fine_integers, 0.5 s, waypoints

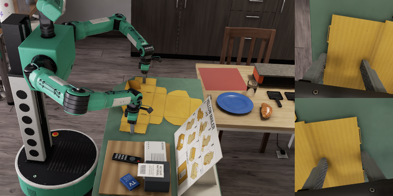R 564 -248 15, 1 3 -100, -2 -100 -3, 61. L 573 248 16, -1 -3 -100, -2 -100 3, 62. Base. Camera 731 -1631 1208, -6 81 -58, 99 10 4
56387,-24817,1496,-31111,284,-101,6144,57339,24825,1580,31087,-310,-134,6202,0,0,0

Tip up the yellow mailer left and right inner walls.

56431,-24153,2887,-31638,224,-149,5950,57338,24155,2992,31606,-279,-109,6007,9,10,1
